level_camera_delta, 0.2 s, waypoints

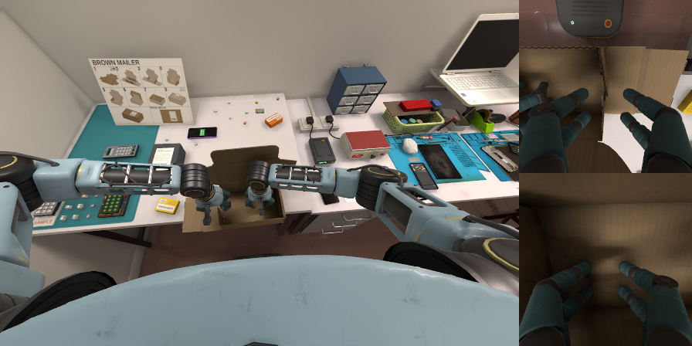R 0 669 250, 0 100 0, -99 0 -10, 33, tips 19 -25 131, 19 25 131, -19 25 131, -19 -26 131. L -154 599 212, 2 100 8, -99 3 -11, 44, tips 19 30 131, 19 -29 131, -19 -29 131, -19 29 131. Base. Camera 1486, 0 87 50, 100 0 0

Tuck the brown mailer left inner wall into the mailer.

R502508500500500500501t500500500i500500500m500501500r500500500 L467484480503501484505t500502500i500497500m500496500r500503500
